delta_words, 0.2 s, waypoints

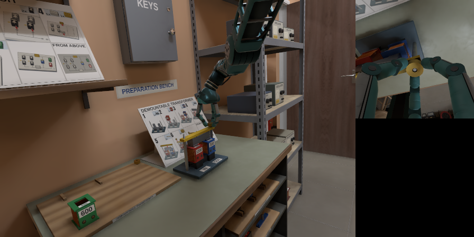R 127 212 876, 0 100 0, 100 0 -2, 26, tips 0 -22 153, 19 11 153, -17 10 153. Base. Camera 1203, -2 20 98, 99 11 0

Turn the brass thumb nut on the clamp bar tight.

R right 0 cw 12 close 18t500524487i471483480m527484481 B500500500
